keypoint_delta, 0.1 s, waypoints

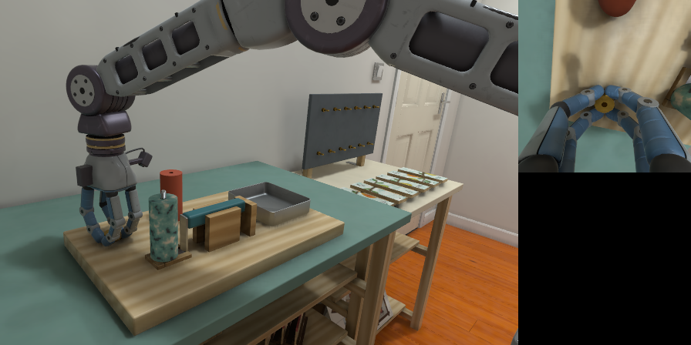R -245 303 565, 0 100 0, 86 0 -50, 1, tips 19 -8 146, 18 9 146, -18 8 145, -18 -9 145. Base. Camera 347, 2 29 96, 100 -6 0

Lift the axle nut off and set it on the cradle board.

R499500500458500524543500476t500474501i500525501m500526501r500475501 B500500500
